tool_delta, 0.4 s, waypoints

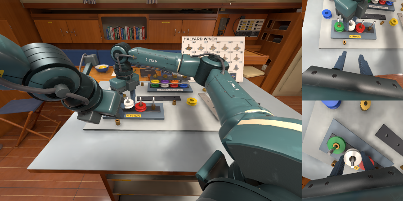R -102 309 452, 0 100 0, 68 0 73, 48. L -110 232 282, 14 81 57, 97 0 -24, 38. Base. Head -40 33. Camera 369, 0 55 83, 100 0 0

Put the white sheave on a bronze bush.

R500500518500500500490 B500500500
